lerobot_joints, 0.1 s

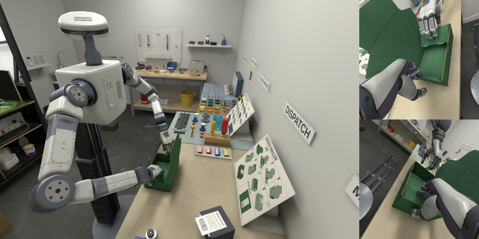R joints 27 55 -75 108 85 -25 -56, 338 -112 64, 5 20 -98, 13 97 21, 42, tips 15 19 125, 21 74 126, 4 78 125, -13 74 122, -27 76 109. L joints 18 53 -66 120 25 -40 18, 351 118 82, 2 -2 -100, -62 78 -3, 34, tips 15 -21 125, 21 -74 125, 4 -67 123, -12 -73 121, -28 -75 109. Torso joints 883. Base. Camera 592 -765 812, -15 87 -47, 98 17 1
{"right_j1.pos": 26.6, "right_j2.pos": 54.8, "right_j3.pos": -75.1, "right_j4.pos": 107.6, "right_j5.pos": 85.4, "right_j6.pos": -25.4, "right_j7.pos": -56.4, "right_grip.pos": 44, "right_thumb_x.pos": 15.0, "right_thumb_y.pos": 19.0, "right_thumb_z.pos": 124.8, "right_index_x.pos": 21.4, "right_index_y.pos": 74.5, "right_index_z.pos": 125.7, "right_middle_x.pos": 3.8, "right_middle_y.pos": 77.7, "right_middle_z.pos": 125.2, "right_ring_x.pos": -12.5, "right_ring_y.pos": 73.6, "right_ring_z.pos": 121.6, "right_little_x.pos": -27.2, "right_little_y.pos": 76.0, "right_little_z.pos": 109.1, "left_j1.pos": 17.7, "left_j2.pos": 52.7, "left_j3.pos": -65.9, "left_j4.pos": 119.5, "left_j5.pos": 25.0, "left_j6.pos": -40.3, "left_j7.pos": 18.2, "left_grip.pos": 36, "left_thumb_x.pos": 14.7, "left_thumb_y.pos": -21.2, "left_thumb_z.pos": 124.8, "left_index_x.pos": 21.3, "left_index_y.pos": -73.9, "left_index_z.pos": 125.4, "left_middle_x.pos": 4.3, "left_middle_y.pos": -67.4, "left_middle_z.pos": 123.4, "left_ring_x.pos": -12.3, "left_ring_y.pos": -72.6, "left_ring_z.pos": 121.2, "left_little_x.pos": -27.7, "left_little_y.pos": -75.1, "left_little_z.pos": 109.4, "t1.pos": 883.0, "forward.pos": 0.0, "left.pos": 0.0, "turn_left.pos": 0.0}

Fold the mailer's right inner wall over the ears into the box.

{"right_j1.pos": 28.8, "right_j2.pos": 52.6, "right_j3.pos": -75.8, "right_j4.pos": 105.7, "right_j5.pos": 85.5, "right_j6.pos": -29.2, "right_j7.pos": -59.4, "right_grip.pos": 42, "right_thumb_x.pos": 14.9, "right_thumb_y.pos": 20.9, "right_thumb_z.pos": 123.7, "right_index_x.pos": 21.3, "right_index_y.pos": 73.2, "right_index_z.pos": 124.7, "right_middle_x.pos": 3.7, "right_middle_y.pos": 78.2, "right_middle_z.pos": 124.4, "right_ring_x.pos": -12.6, "right_ring_y.pos": 72.6, "right_ring_z.pos": 121.7, "right_little_x.pos": -27.2, "right_little_y.pos": 75.2, "right_little_z.pos": 109.4, "left_j1.pos": 18.5, "left_j2.pos": 51.9, "left_j3.pos": -67.2, "left_j4.pos": 117.8, "left_j5.pos": 26.6, "left_j6.pos": -40.9, "left_j7.pos": 16.7, "left_grip.pos": 40, "left_thumb_x.pos": 14.8, "left_thumb_y.pos": -21.3, "left_thumb_z.pos": 124.8, "left_index_x.pos": 19.2, "left_index_y.pos": -44.8, "left_index_z.pos": 116.3, "left_middle_x.pos": 13.1, "left_middle_y.pos": -105.3, "left_middle_z.pos": 126.4, "left_ring_x.pos": -12.2, "left_ring_y.pos": -71.9, "left_ring_z.pos": 121.2, "left_little_x.pos": -27.6, "left_little_y.pos": -75.3, "left_little_z.pos": 109.4, "t1.pos": 882.1, "forward.pos": 0.0, "left.pos": 0.0, "turn_left.pos": 0.0}
